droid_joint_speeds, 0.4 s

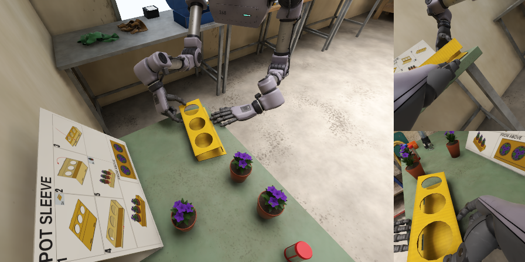R joints 36 -11 83 28 -101 22, 576 -44 905, -44 59 -68, 90 23 -38, 47, tips 16 4 124, 24 88 125, 5 43 74, -11 40 66, -27 37 59. L joints -2 7 114 54 -71 -50, 467 143 807, 24 -33 -91, -52 75 -41, 30, tips 56 -104 74, 30 -143 97, 5 -154 101, -20 -144 98, -44 -123 85. Torso joints 415. Base. Camera 1053 299 1445, -57 -33 -75, -45 89 -4

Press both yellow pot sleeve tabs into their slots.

[-0.07, 0.00, 0.09, 0.02, 0.06, 0.04, 0.53, -0.002, -0.001, -0.003, 0.000, 0.000, 0.000, 0.000, 0.000, 0.000, 0.000, 0.000, 0.000, 0.000, 0.000, 0.000, 0.00, 0.00, 0.00, 0.00, 0.00, 0.00, 0.84, 0.000, 0.000, 0.000, 0.000, 0.000, 0.001, 0.000, 0.004, 0.004, 0.000, 0.000, 0.000, 0.000, 0.000, 0.000, 0.000, 0.000, 0.000, 0.000]
